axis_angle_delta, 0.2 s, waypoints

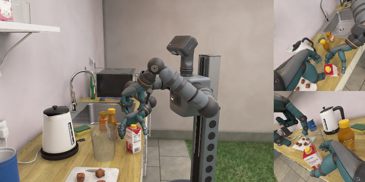R 441 249 69, 16 85 -51, 98 -19 0, 84, tips 15 -3 124, 21 96 125, 4 96 125, -12 97 122, -27 96 106. L 450 277 179, 0 0 -100, -69 72 0, 40, tips 15 -19 124, 24 -74 125, 6 -74 125, -10 -40 66, -22 -39 60. Camera 700 1120 474, -29 -93 -23, -95 30 0

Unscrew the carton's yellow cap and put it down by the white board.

right position: 0.7 1.7 -1.2; rotation: 0.13 -0.03 0.99 7.0; gripper: 6.5; thumb: 0.0 1.1 0.0; index: 0.0 -1.2 0.0; middle: 0.0 -1.0 0.0; ring: 0.0 -1.0 0.0; little: 0.0 -1.0 0.3
left position: 0.0 0.1 -0.5; thumb: 0.0 0.1 0.0; index: 0.0 0.0 0.0; middle: 0.0 0.0 0.0; ring: 0.0 0.0 -0.1; little: 0.0 0.0 0.0
